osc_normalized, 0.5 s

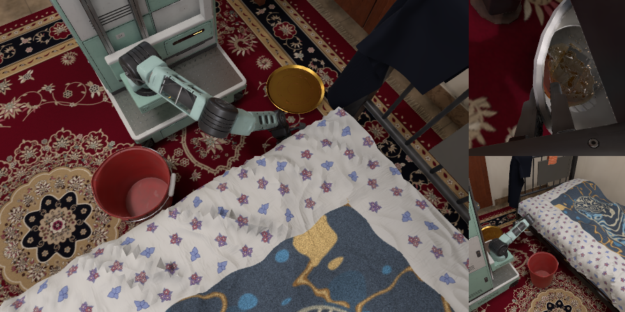R 718 281 101, 58 24 -78, 81 -19 55, 10. Camera 1024 -233 1364, -33 21 -92, 53 85 0

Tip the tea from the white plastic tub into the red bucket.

[-0.155, 0.005, 0.049, 0.078, 0.352, 0.000, 1.00]
